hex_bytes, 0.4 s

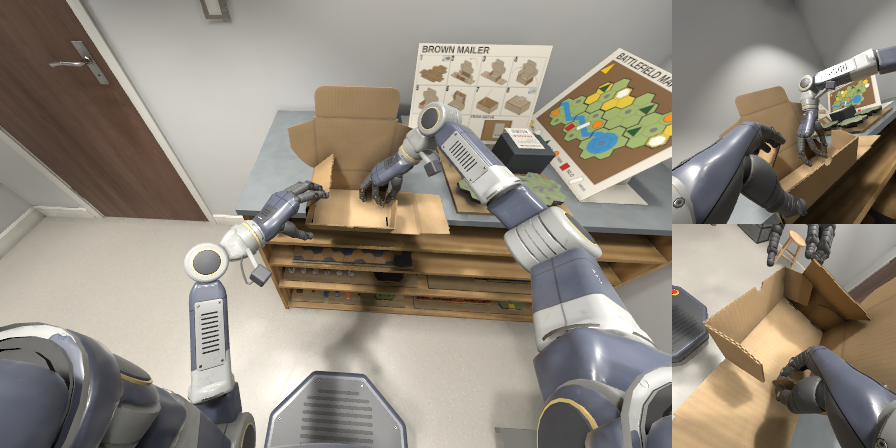R 144 490 477, 18 98 1, -98 18 4, 23, tips 18 48 122, 21 62 125, 3 111 123, -13 110 120, -29 109 100. L -46 418 357, 62 65 44, -32 73 -60, 86, tips 15 3 125, 21 -97 126, 4 -99 125, -12 -97 122, -28 -97 106. Base. Head 3 51. Camera 1366, 0 78 62, 100 0 0

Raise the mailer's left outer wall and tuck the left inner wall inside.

8027FC800800800800E958008008008008008008008008008008008008008008007BE7C58317B88018061FA8008008008008008007FC8187FB800800800800800800800800800800800
